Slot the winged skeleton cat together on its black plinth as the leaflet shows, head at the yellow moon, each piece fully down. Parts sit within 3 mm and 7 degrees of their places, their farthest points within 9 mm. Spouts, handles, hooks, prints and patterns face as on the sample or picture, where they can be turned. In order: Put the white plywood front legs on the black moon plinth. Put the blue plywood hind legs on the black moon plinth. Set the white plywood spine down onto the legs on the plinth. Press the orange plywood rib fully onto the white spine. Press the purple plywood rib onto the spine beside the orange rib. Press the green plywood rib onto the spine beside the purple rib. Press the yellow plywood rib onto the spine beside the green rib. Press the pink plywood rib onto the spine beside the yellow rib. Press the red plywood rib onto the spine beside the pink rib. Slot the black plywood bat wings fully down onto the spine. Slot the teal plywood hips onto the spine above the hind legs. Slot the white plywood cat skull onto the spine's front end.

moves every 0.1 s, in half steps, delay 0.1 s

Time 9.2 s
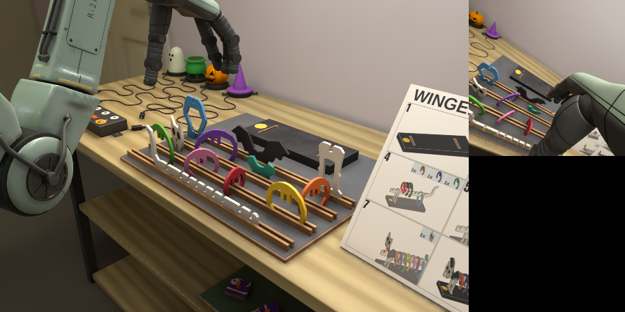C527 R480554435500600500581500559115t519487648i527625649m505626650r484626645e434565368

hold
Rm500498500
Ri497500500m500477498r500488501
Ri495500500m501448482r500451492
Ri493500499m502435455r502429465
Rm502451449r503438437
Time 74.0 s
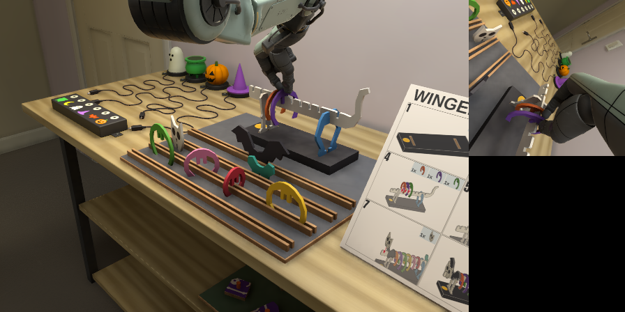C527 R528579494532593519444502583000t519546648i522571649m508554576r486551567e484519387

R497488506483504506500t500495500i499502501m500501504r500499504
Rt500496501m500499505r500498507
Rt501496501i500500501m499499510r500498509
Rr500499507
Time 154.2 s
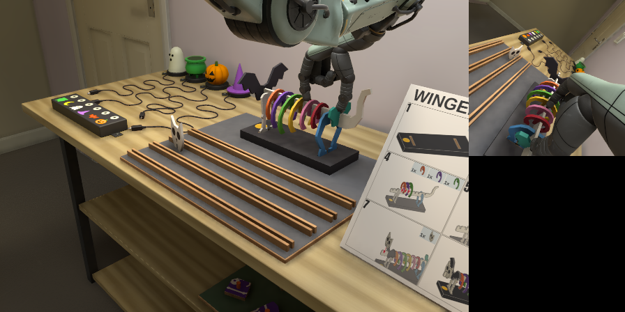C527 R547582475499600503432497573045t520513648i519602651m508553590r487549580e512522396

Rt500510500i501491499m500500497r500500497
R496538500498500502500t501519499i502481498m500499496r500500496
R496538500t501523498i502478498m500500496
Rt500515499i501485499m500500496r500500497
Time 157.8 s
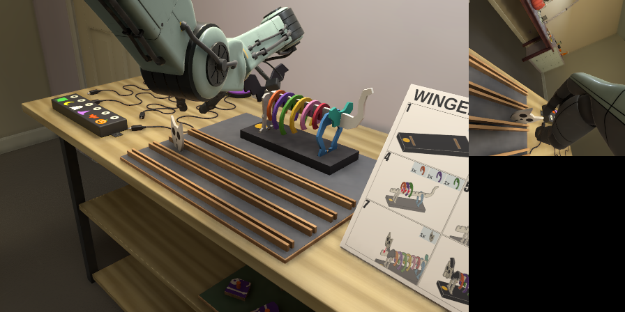C527 R475589486468584543406477475012t520534649i521579650m508552589r487549580e483540397

R454518506510482503500
R476510503506490501500
hold
hold
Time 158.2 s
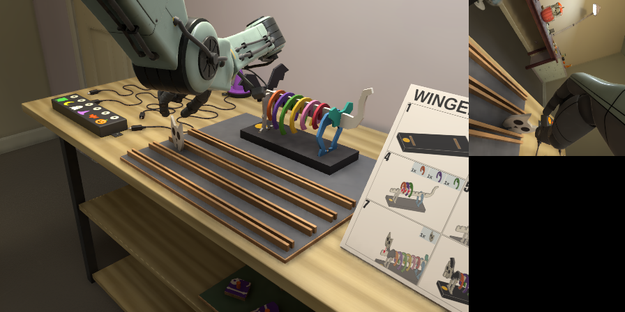C527 R466592487462581545410478463012t520534649i521579650m508552589r487549580e480539400

hold
R502512500t500503500i500498500
R502526500t500506500i500494500
R502534500
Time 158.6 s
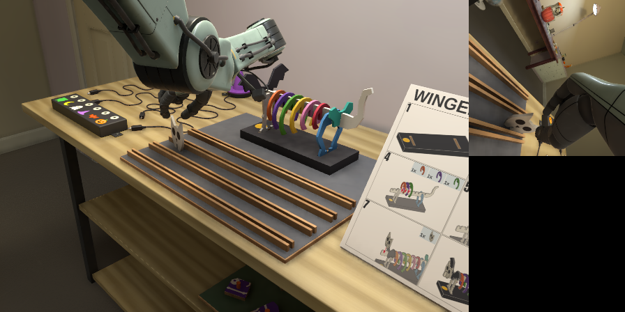C527 R466594487462581545410478463011t520535649i521578650m508552589r487549580e480538400

R502534500t499505500i500494500
R502528498t500505500i501494500
R500520498t500505500i501494500
R500512500500500500500t500505500i501494500
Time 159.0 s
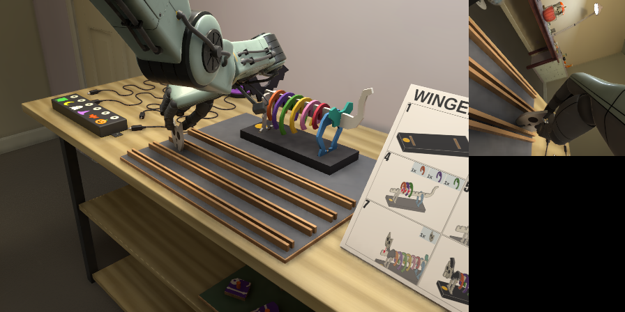C527 R467601487462581545410478463000t519542649i522570651m507552589r487549580e481537401

Rt500505500i501494500
Rt500505500i501494500
Rt501511496i502487495m500500499r500500499
Rt503523490i504476488m501500496r500500496
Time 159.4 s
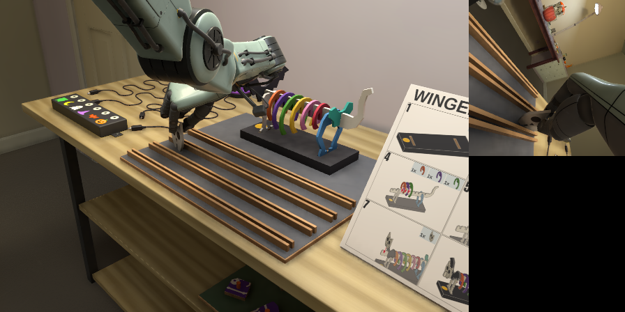C527 R467601487462581545410478463000t519545650i522566651m507552589r487549580e481536402

Rt505534483i506468482
R500500500t505535483i506471483m500500496r500500496
R500490500t505535484i506467483m500500496r500500497
R500482500t505533485m500500496r500500497
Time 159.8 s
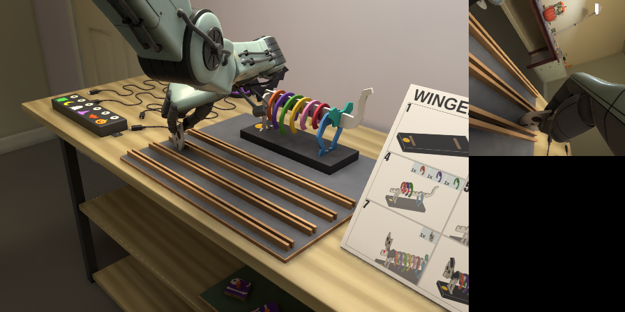C527 R467601487462581545410478463000t519547648i522565650m508552585r487549575e481536402

R504470502500504500500t506532486m500500496r500500497
R511462505500510502500m500500496r500501497
R522460512500520502500
R528460517500528500500t506533485m500500496r500501497
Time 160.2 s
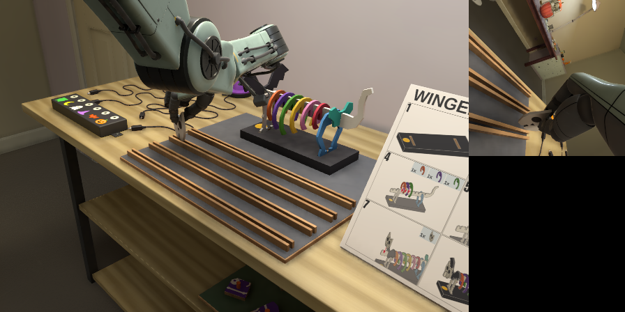C527 R468594488464581547408477468000t518547648i522565650m508552580r487549571e481539399

R532460518500532500500
R537460520500534502500
R539464521500536502500m500502499r500501498
R537464522502536502500
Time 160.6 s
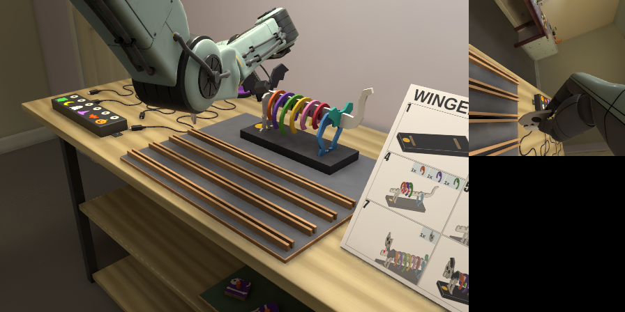C527 R477586493476581554403477492000t518547648i522565650m508552577r487550569e481543394

R537464522502536502500
R537462522502536500500
R537464522500534500500
R537464522500534500500
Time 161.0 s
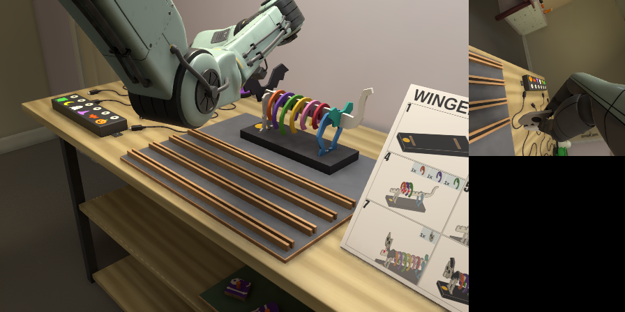C527 R486577499493581558405476521000t518547648i522565650m508554576r487551567e480547388

R537464524502536500500
R537466522502536500500
R537470522502536502500
R537476524500536500500t507533485r500501500
